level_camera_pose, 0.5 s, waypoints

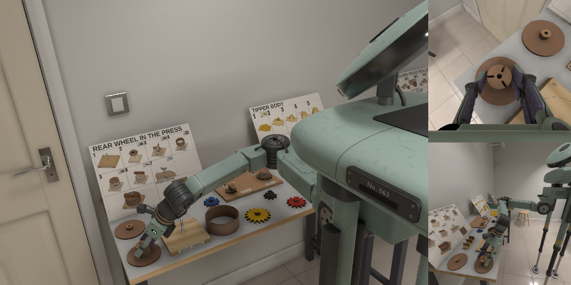R -286 706 890, -58 80 15, 27 1 96, 50. Base. Camera 743, -3 38 92, 100 8 0
R429676472442580515527501596050 B500500500

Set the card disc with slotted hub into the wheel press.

R429674472442580515527501596039
